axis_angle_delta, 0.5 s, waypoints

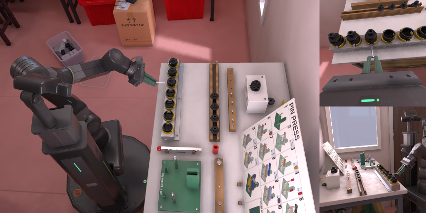R 148 -355 49, -16 -69 -71, -97 23 0, 9. Base. Camera -758 -384 1155, 57 1 -82, -13 -99 -11

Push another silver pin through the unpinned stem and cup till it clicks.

position: -0.3 -1.4 -0.2; rotation: -0.62 0.03 0.78 0.6; gripper: 0.0
base: 0.0 0.0 0.0
